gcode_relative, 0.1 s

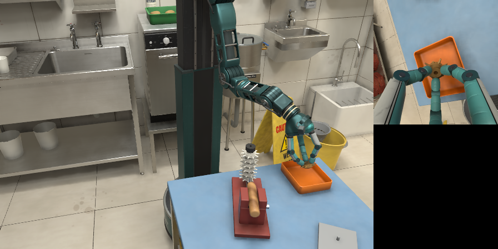R 631 62 941, 47 6 -88, -78 -43 -44, 20, tips 0 -17 153, 17 10 153, -16 9 153. Base. Camera 1275 -638 1591, -80 33 -50, 39 92 -2

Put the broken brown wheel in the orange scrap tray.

G91 G1 X0.0 Y0.2 Z-10.4 A0.0 B0.0 C0.0 S5.3
